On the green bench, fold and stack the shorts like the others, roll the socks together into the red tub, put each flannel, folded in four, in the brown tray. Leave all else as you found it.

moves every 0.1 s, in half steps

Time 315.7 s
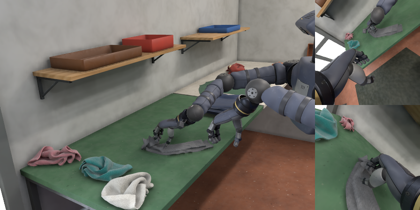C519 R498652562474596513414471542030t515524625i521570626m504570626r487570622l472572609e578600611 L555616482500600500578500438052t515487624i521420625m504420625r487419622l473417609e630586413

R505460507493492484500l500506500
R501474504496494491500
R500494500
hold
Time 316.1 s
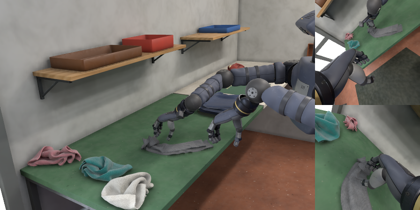C519 R499646562481598508410479538041t515519625i521575626m504575626r487575622l472578609e578597615 L555616482500600500578500438052t515487624i521420625m504420625r487419622l473417609e630586413

hold
R500502500
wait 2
B501500500
B511500500
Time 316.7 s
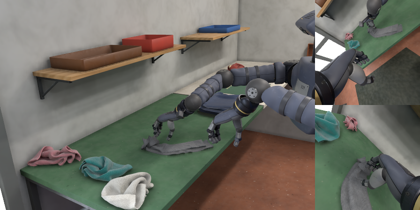C519 R499646562481598508410479538041t515519625i521575626m504575626r487575622l472578609e578597615 L555616482500600500578500438052t515487624i521420625m504420625r487419622l473417609e630586413

B524500500
B534500500
B532500500
B520500500
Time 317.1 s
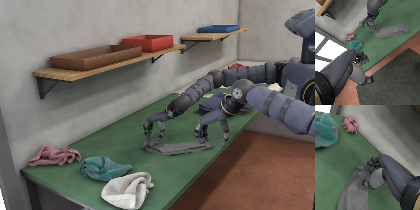C519 R486647563481598508410479538041t515519625i521575626m504575626r487575622l472578609e566597615 L542616482500600500578500438052t515487624i521420625m504420625r487419622l473417609e618586413

hold
hold
hold
hold
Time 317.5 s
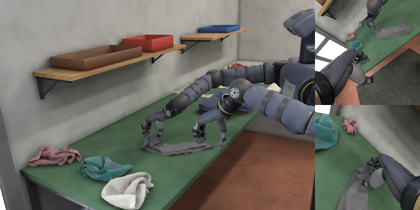C519 R486645563480598508410479538041t515519625i521575626m504575626r487575622l472578609e564597615 L542615482500600500578501438052t515487624i521420625m504420625r487419622l473417609e617586413

hold
hold
hold
hold
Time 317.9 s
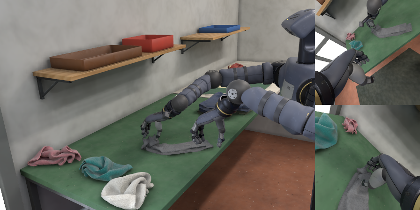C519 R485646563481598508410479538041t515519625i521575626m504575626r487575622l472578609e564597615 L541616482500600500578500438052t515487624i521420625m504420625r487419622l473417609e617586413

hold
R496504501i500499500m500499500r500499500l500499500
R492502508495502493500t500497500i500503500m500502500r500503500l500502500
R487498520493504484500
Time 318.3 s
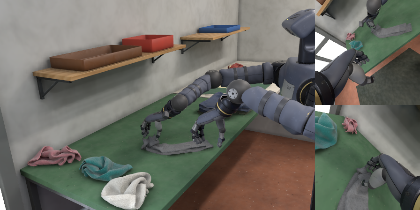C519 R485646564483598507410481539041t515518625i521575626m504575626r487575622l472578609e564597615 L541616482500600500578500438052t515487624i521420625m504420625r487419622l473417609e617586413

R481498529490506479500t500495500i500506500m500505500r500506500l500505500
R479500530489508477500t500497500i500503500m500503500r500503500l500503500
R477502528489508477500t500494500i500506500m500506500r500506500l501504500
R478502526490506479500t500497500i500502500m500503500r500502500l500503500
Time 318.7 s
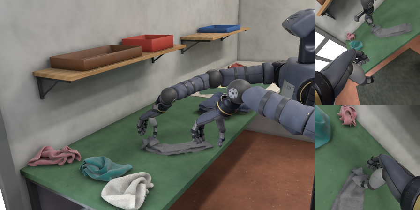C519 R482646569497600501410497544050t515514625i521580626m504579626r487580622l472582609e564596613 L541616483500600500578500438052t515487624i521420625m504420625r487419622l473417609e617586413

R480510524494504488500t500493500i500506500m500506500r500506500l501503500
R483518519t500497500i500503500m500503500r500503500l500504500
R486526515t500494500i500506500m500506500r500506500l500506499
R487526511500500500500
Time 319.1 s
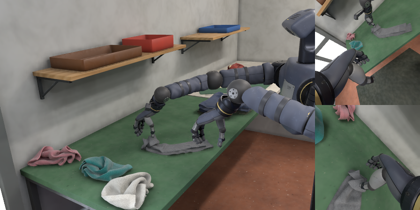C519 R478649574505600498411505546062t515508625i521586626m504586626r487586622l473588609e564598611 L541616482500600500578500438052t515487624i521420625m504420625r487419622l473417609e617586413

R492518506
hold
hold
hold
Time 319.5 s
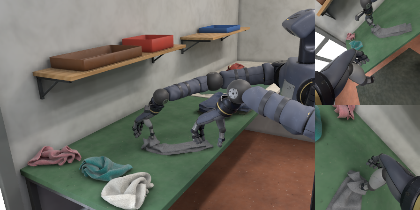C519 R477651575505600497411506546068t515505625i521588626m504589626r487589622l472590608e564599610 L541616482500600500578500438052t515487624i521420625m504420625r487419622l473417609e617586413

R502502498m500499500
R510508492500504502500t500502500r500495500l500495501
R518514485502506502500t500509500i500496500m500497500
R520520486502506502500t500503500i500499500m500499500
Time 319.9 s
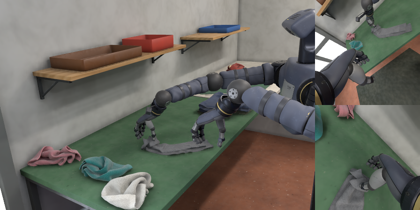C519 R479652573503600498413504548062t515510625i521587626m504587626r487585622l472586609e564600611 L541616482500600500578500438052t515487624i521420625m504420625r487419622l473417609e617586413

R515522489502506502500t501514499i500493500m500495499r500497500l500498500
R510528494t500496500i500500499m500500499r500503500l501501500
R505528495500502500500i500501500m500501500
R503520497i500503500
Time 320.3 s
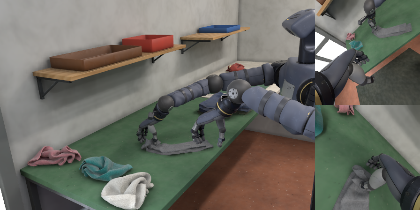C519 R481657571503600498414503551062t515509625i521586625m504586625r487587622l473587609e565602611 L541616482500600500578500438052t515487624i521420625m504420625r487419622l473417609e617586413

Rl500502500
Rl499502500
hold
hold
R498504500
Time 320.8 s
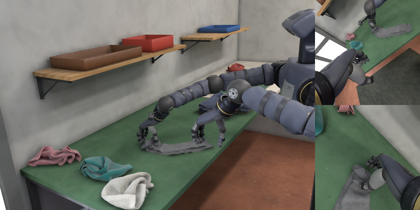C519 R481658571503600498414503551065t515507625i521586626m504587625r487587622l472589609e565603611 L541616482500600500578500438052t515487624i521420625m504420625r487419622l473417609e617586413

R498508500
R500512500
R500512500
R500510500
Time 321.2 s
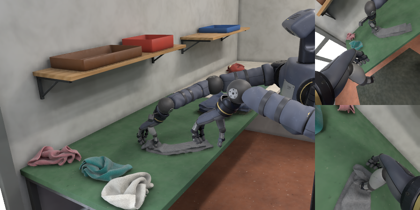C519 R481659571503600498414503551065t515507625i521586626m504587625r487587622l472589609e565604611 L541616482500600500578500438052t515487624i521420625m504420625r487419622l473417609e617586413

hold
R500506500
R500508500t500500499
hold
hold
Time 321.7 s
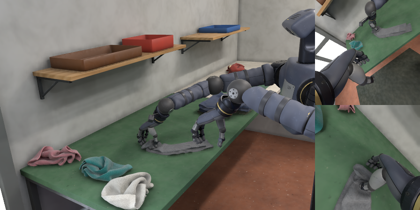C519 R481660571503600498414503551065t515507624i521586626m504587625r487587622l472589609e565604611 L542616482500600500578500438052t515487624i521420625m504420625r487419622l473417609e617586413

Rt500504500i500499500m500499500r500494500l500494500
R502506498t501513500i500494500m500496500
R505506497t500506501i500496500m500495500l500497500
R503504497i500496500m500495500l500500499
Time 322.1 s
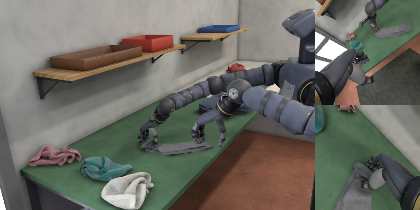C519 R482660571503600498414503551054t515513624i521582626m504583625r487582622l472584610e565604611 L542616482500600500578500438052t515487624i521420625m504420625r487419622l473417609e617586413

R502506498t500511499i500495499m500496499r500496500l500497500
R503506497t500502500i500497500m500497500r500497500l500498500
R505506497t500504500i500495500m500495500r500495500l500495500
R505506497i500496500
